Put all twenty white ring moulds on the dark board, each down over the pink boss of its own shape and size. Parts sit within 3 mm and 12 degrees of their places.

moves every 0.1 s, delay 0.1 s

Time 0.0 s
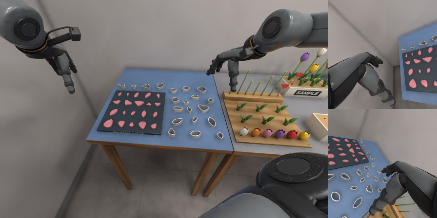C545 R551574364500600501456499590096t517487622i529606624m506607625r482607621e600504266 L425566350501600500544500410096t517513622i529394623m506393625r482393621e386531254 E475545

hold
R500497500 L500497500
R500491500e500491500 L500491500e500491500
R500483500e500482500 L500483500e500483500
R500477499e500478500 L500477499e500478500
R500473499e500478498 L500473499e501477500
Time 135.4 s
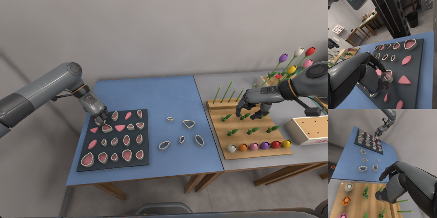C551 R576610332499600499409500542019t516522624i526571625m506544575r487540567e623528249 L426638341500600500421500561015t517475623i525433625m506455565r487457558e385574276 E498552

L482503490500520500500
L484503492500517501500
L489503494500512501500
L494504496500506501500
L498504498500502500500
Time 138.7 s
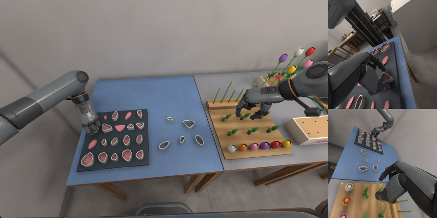C551 R576610332499600499409500542019t516522624i526571625m506544575r487540567e623528249 L417645336499600499449500586022t517480623i526427625m506456574r487460566e387576278 E498552

L500483500
L506482499500499500500
L517487497500497500500
L531492496500494500500
L544495495500492500500e503503503
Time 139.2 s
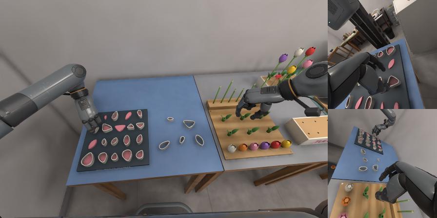C551 R576610332499600499409500542019t516522624i526571625m506544575r487540567e623528249 L424638335499600499445500583022t517480623i526427625m506456575r487460566e386575277 E498552

L552496495500491500500e506504506
L554497495500491499500
L553498495500491499500
L553499494500491499500
L554499494500491499500
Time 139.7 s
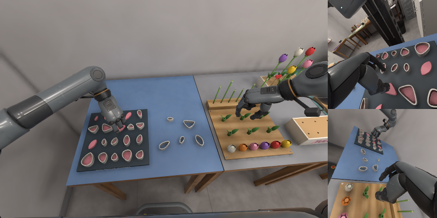C551 R576610332499600499409500542019t516522624i526571625m506544575r487540567e623528249 L452636333499600499432500573022t517480623i526427625m506456575r487460566e391579281 E498552

L554499495500491500500
L554500495500491500500
L554500495500491499500
L553502494500491499500e520510512
L553502494500491499500
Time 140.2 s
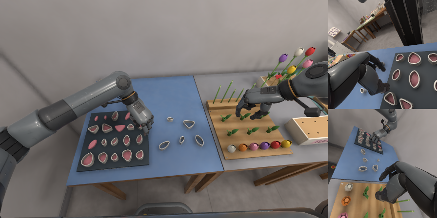C551 R576610332499600499409500542019t516522624i526571625m506544575r487540567e623528249 L481637330499600499420500561022t517480623i526427625m506456575r487460566e401585288 E498552

L553502494500491500500
L553503495501491500500
L553504495501491499500
L553505495500491499500
L545506495500492500500
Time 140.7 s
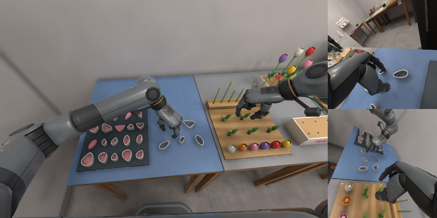C551 R576610332500600499409500542019t516522624i526571625m506544575r487540567e623528249 L510639327499600498411500546022t517480623i526427625m506456575r487460566e417591294 E498552

L532507497501494500500
L518506499
L507505499
hold
L498502500
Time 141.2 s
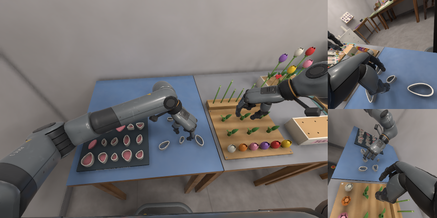C551 R576610332499600499409500542019t516522624i526571625m506544575r487540567e623528249 L520641326499600499409499542022t517480623i526427625m506456575r487460566e423593295 E498552

hold
L500501500500499500500
hold
hold
hold
L500507499t500495500i500504500
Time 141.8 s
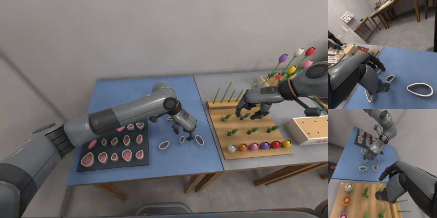C551 R576610332499600499409500542019t516522624i526571625m506544575r487540567e623528249 L519642326499600499409499541022t517480623i526427625m506456575r487460566e423593295 E498552

L500514499
L500517499i500504500
L500514500t500497500i500503500
L500510500t500499500i500501500
L500506500t500498500i500502500
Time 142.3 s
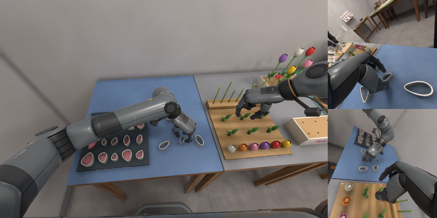C551 R576610332499600499409500542019t516522624i526571625m506544575r487540567e623528249 L519648326499600499409499541014t517475623i525432625m506456575r487460566e424595294 E498552

L500503500t499500500i500500501
Lt500501500i500500501
Lt500501500i500499500
Li500500499
Lt500497500i499506499
Lt500495500i499505500
hold
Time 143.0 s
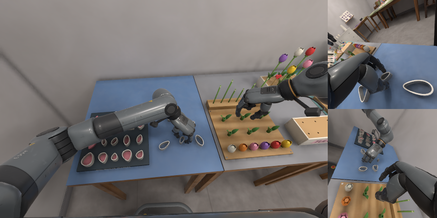C551 R576610332499600499409500542019t516522624i526571625m506544575r487540567e623528249 L519650326499600499409499541012t517474624i525435625m506456575r487460566e424595293 E498552

Lt500496500i500505500
Lt500496500i499505500
Lt500500499i500501500
Lt501496499i500504498m500500499r500500499
Lt501493498i499506497m500500497r500500497
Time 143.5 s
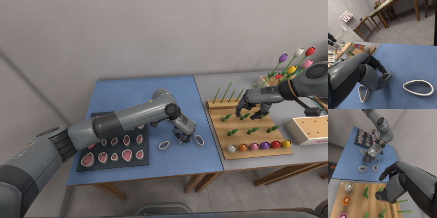C551 R576610332499600499409500542019t516522624i526571625m506544575r487540567e623528249 L519649326499600499409499541007t516471624i525439626m506456575r487460566e424595293 E498552

hold
L500495500m500500497r500500497
L500490499m500500497r500500497
L500482499m500500497r500500497
L499478500t502494499m500500497r500500497
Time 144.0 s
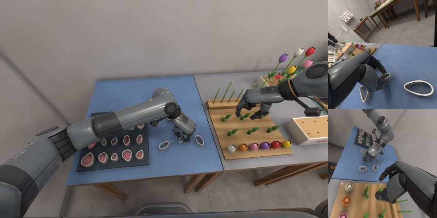C551 R576610332499600499409500542019t516522624i526571625m506544575r487540567e623528249 L519647326499600499409499541005t516470623i525440624m506456571r487460562e424595294 E498552

L495482501500496500500
L491490502500492500500m500500497r500499498
L485496503500487500500
L481497505500483500500
L479497505500481500500
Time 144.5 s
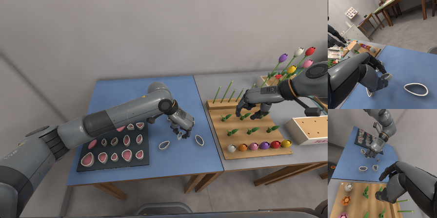C551 R576610332499600499409500542019t516522624i526571625m506544575r487540567e623528249 L515640327499600499404499527005t516470623i525439624m506456566r487459559e416594291 E498552

L479497505500481500500
L480498505500481500500
L480498505500480500500
L479498505500481500500
L479498505500481500500
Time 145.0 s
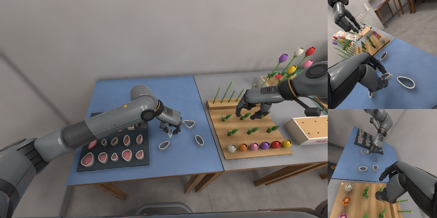C551 R576610332499600499409500542019t516522624i526571625m506544575r487540567e623528249 L504639330499600499400499491005t516470623i525439624m506456566r487459559e405596281 E498552

L480499505500481500500
L480499504500481500500
L479499505500481500500
L479499505500481501500
L479499505500481501500
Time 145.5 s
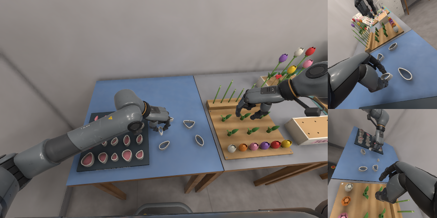C551 R576610332499600499409500542019t516522624i526571625m506544575r487540567e623528249 L493638332500600499410499457005t516470623i525439624m506456566r487459559e398598271 E498552

L480499505501481500500
L480499505501481500500
L479499504500481500500
L479499505500481501500
L479500505500481501500
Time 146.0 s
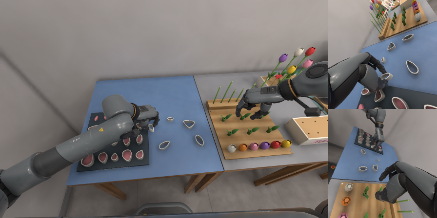C551 R576610332499600499409500542019t516522624i526571625m506544575r487540567e623528249 L481637335500600499431499428005t516470623i525439624m506456566r487459559e395600262 E498552

L480500505500481500500
L480500505500481500500
L480499505500481500500
L480499504500481501500
L480500504500481501500
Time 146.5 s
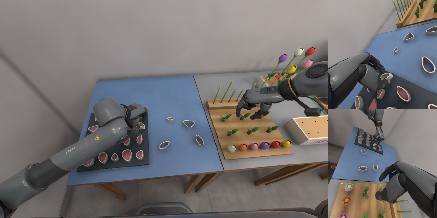C551 R576610332499600499409500542019t516522624i526571625m506544575r487540567e623528249 L471637338500600499461499408005t516470623i525439624m506456566r487459559e396603255 E498552

L480500505500481500500
L479500505500480500500
L479500505500481501500
L480500505500481501500e503504497
L480500505500481501500
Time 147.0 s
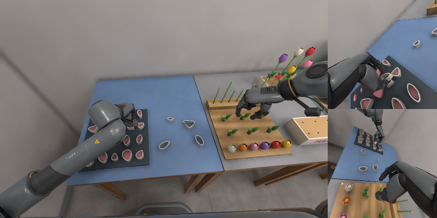C551 R576610332499600499409500542019t516522624i526571625m506544575r487540567e623528249 L459637340500600499496499400005t516470623i525439624m506456566r487459559e398606252 E498552

L479500505500481501500
L479500505500481500500
L480500505500481500500
L480501505500481501500
L480501505500481501500
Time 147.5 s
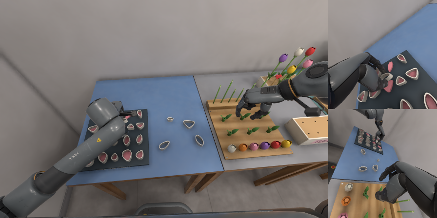C551 R576610332499600499409500542019t516522624i526571625m506544575r487540567e623528249 L448637343500600499531499405005t516470623i525439624m506456566r487459559e401609251 E498552

L480500505500480500500
L480500505500481500500
L479501505500481501500
L479501505500481501500e506502507
L480501505500481500500e506501508
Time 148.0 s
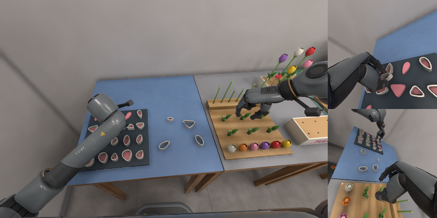C551 R576610332499600499409500542019t516522624i526571625m506544575r487540567e623528249 L437637346500600499563499422005t516470623i525439624m506456566r487459559e406611254 E498552

L480501505500481500500
L480501505500481501500
L480501505500481501500
L480501505500480500500
L479502505500480500500
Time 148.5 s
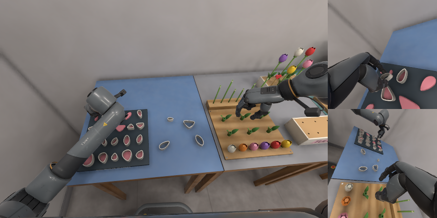C551 R576610332499600499409500542019t516522624i526571625m506544575r487540567e623528249 L426638348500600499586500449005t516469623i525439624m506456566r487459559e411613258 E498552

L479502506500481500500t503493499m500499499r500499499
L480502505500481501500
L480502505500482501500
L485503504500486500500
L491504502500491500500e501498506
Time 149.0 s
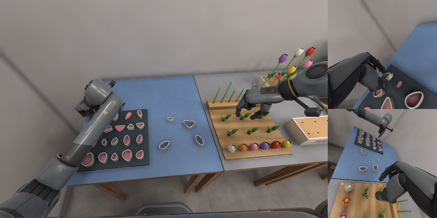C551 R576610332499600499409500542019t516522624i526571625m506544575r487540567e623528249 L417639351500600499598500479006t517469624i525439624m506455565r487458558e414613263 E498552

L495504501
L498503500
L500502499500499500500
hold
L500501500
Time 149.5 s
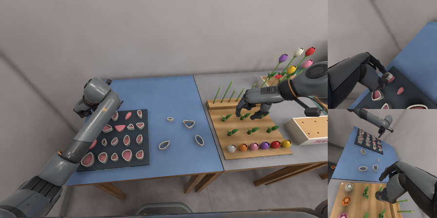C551 R576610332499600499409500542019t516522624i526571625m506544575r487540567e623528249 L414641351500600499599500488006t517469624i525439624m506455565r487458558e415613264 E498552

Lt501494498
hold
hold
L500503500500495499500
L500506501500490498500
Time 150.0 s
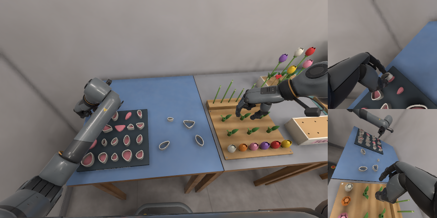C551 R576610332499600499409500542019t516522624i526571625m506544575r487540567e623528249 L414641351500600499599500488006t517469623i525439624m506455565r487458558e415613264 E498552

L501508501500492499500
L500508501
L500507500
L500506500
L500504500
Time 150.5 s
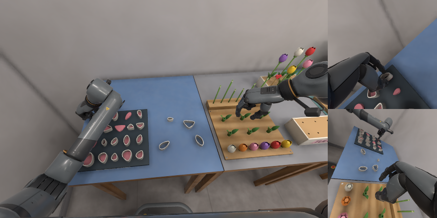C551 R576610332499600499409500542019t516522624i526571625m506544575r487540567e623528249 L414645352501600499600499498006t517469623i525439624m506455565r487458558e418613266 E498552

L500503500
L500502500
hold
hold
Lt501496499i500504499
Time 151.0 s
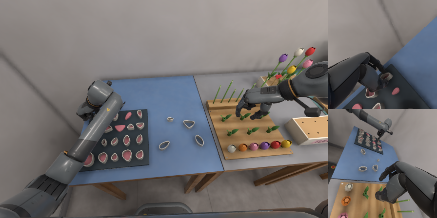C551 R576610332499600499409500542019t516522624i526571625m506544575r487540567e623528249 L414646352501600499600499498006t517469623i525439624m506455565r487458558e418614265 E498552

Lt500498500i500501500
Lt500501500i500499500
Lt500501500i500499500
Lt500502500i500498500
Lt500503500i500498500
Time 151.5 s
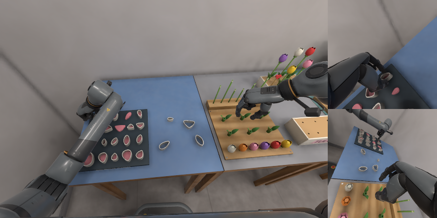C551 R576610332499600499409500542019t516522624i526571625m506544575r487540567e623528249 L414646352501600499600499498008t516471623i525437625m506455565r487458558e418614265 E498552

Li500498500
Li500498500m500501504r500501503
Lt500501500i500498500m500501507r500501505
Li500498500m500501507r500502506
Lt500501500m500500505r500501505
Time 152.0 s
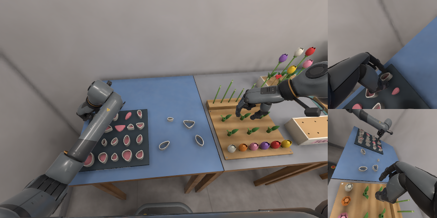C551 R576610332499600499409500542019t516522624i526571625m506544575r487540567e623528249 L414646352501600499600499498012t516473623i525434625m506456570r487459561e418614265 E498552

L500496500m500500503r500500504
L500491499m500500502
L500484500
L502481500500501500500m500500501r500500501e513504504
L510484500500504500500e518506501
